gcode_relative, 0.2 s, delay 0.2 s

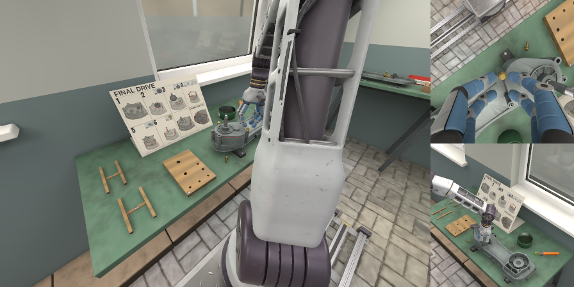R 645 -333 139, -6 20 -98, 55 82 13, 20, tips 18 -18 147, 18 18 146, -18 19 146, -18 -18 147. Base. Head -39 40. Camera 303 136 490, 59 -48 -64, -63 -77 0

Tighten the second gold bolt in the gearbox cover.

G91 G1 X1.4 Y1.9 Z-3.8 A-3.9 B-2.1 C4.7 S19.9
